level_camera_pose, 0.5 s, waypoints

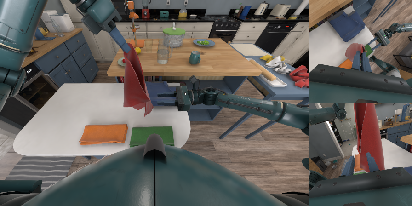R 25 332 315, -99 10 3, 3 -1 100, 36. L -95 134 357, 42 88 21, 62 -11 -78, 4. Base. Head 0 49. Camera 1401, 0 75 66, 100 0 0
R506583329401510503503499600036 L476533339542588521562489422004 B500500500 E500500

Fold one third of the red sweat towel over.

R494584329401510503503499600036 L476533339542588521562489422000 B500499500 E502497
